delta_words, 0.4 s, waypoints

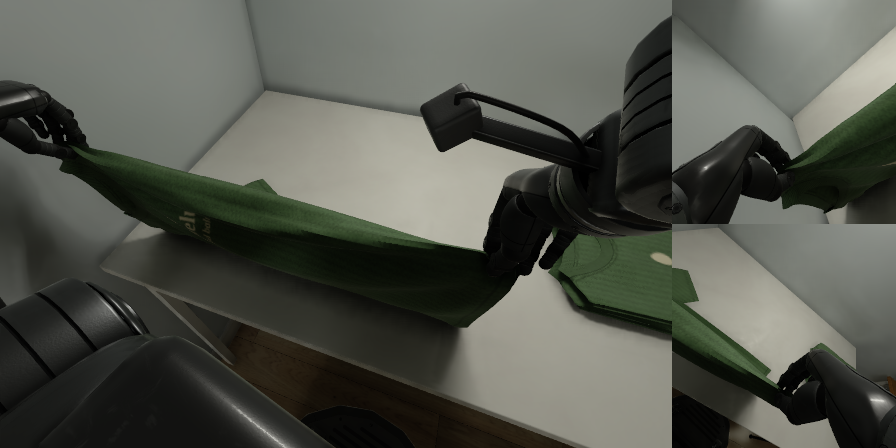R 158 281 169, -7 98 -18, 34 19 92, 1, tips 16 42 123, 21 58 126, 4 58 125, -13 52 122, -27 54 109. L -405 285 384, 1 95 32, -33 30 -89, 2, tips 16 -39 124, 21 -56 126, 4 -54 126, -13 -49 122, -27 -50 109. Base. Head 31 49. Camera 558, -2 78 62, 100 3 0

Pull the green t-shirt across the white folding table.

R left 4 down 30 near 13 tipaway 0 close 1t502520491i499485494m501493497r500500500l500501500 L left 3 down 26 near 8 close 2t500490497i499509497m500503498r500501500l500500500 B500500500
